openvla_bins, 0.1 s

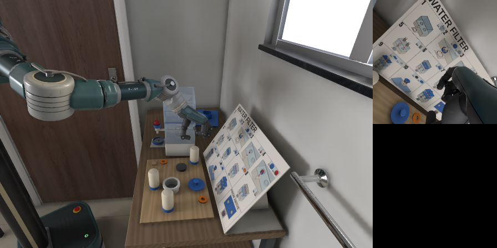R 38 60 768, 4 96 28, 100 -6 8, 28, tips 16 17 107, 16 77 108, 6 44 74, -10 40 66, -22 39 60. Base. Camera 628, 0 -87 -49

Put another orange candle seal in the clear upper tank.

131 149 125 124 125 126 74 128 128 128 128 128 128 128 128 128 128 128 128 128 128 128 128 128 128
